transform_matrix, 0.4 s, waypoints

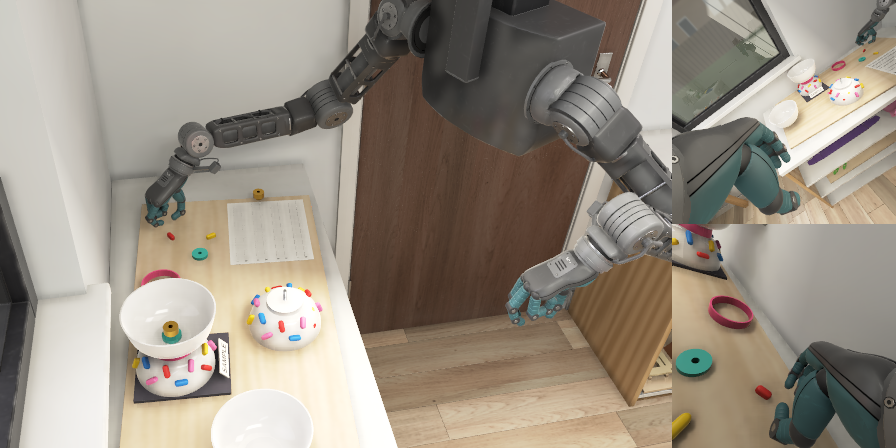R 579 -450 40, 3 0 -100, 100 9 3, 11, tips 17 28 107, 18 66 107, 6 43 74, -10 40 67. L 310 425 312, 0 0 -100, -91 42 0, 40, tips 15 -19 125, 23 -74 125, 6 -74 125, -10 -40 66. Base. Camera 1119 884 1183, -49 -60 -63, -80 60 4
right matrix: -0.093 0.995 0.029 0.579 0.996 0.093 0.002 -0.450 -0.001 0.030 -1.000 0.040; gripper: 0.011; thumb: 0.017 0.028 0.107; index: 0.018 0.066 0.107; middle: 0.006 0.043 0.074; ring: -0.010 0.040 0.067
left matrix: -0.419 -0.908 -0.001 0.310 -0.908 0.419 -0.004 0.425 0.004 -0.001 -1.000 0.312; gripper: 0.040; thumb: 0.015 -0.019 0.125; index: 0.023 -0.074 0.125; middle: 0.006 -0.074 0.125; ring: -0.010 -0.040 0.066
base: 0.000 0.000 0.000

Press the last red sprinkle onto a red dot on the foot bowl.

right matrix: -0.094 0.995 0.030 0.581 0.996 0.094 0.001 -0.441 -0.001 0.030 -1.000 0.033; ring: -0.010 0.040 0.066
left matrix: -0.419 -0.908 -0.001 0.309 -0.908 0.419 -0.003 0.425 0.003 -0.001 -1.000 0.312; thumb: 0.015 -0.019 0.124; middle: 0.006 -0.075 0.125
